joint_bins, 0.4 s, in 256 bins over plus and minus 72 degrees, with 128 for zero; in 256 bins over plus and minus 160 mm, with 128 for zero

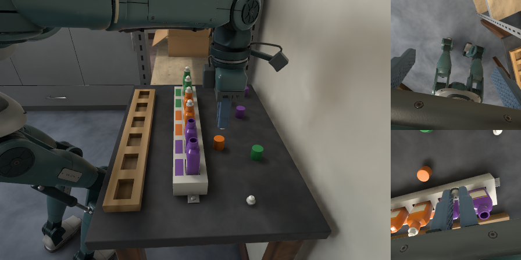R joints 75 124 -84 105 -84 82 -144, 175 -615 142, 0 -1 -100, -81 -58 0, 11. L joints 151 25 -120 87 -37 97 -130, 398 124 439, 0 0 -100, 0 -100 0, 110. Torso joints 372. Base. Camera -197 -791 420, 67 44 -60, 56 -83 3

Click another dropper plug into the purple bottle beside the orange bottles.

129 138 135 152 130 133 143 15 128 128 128 128 128 128 128 255 128 128 128 128
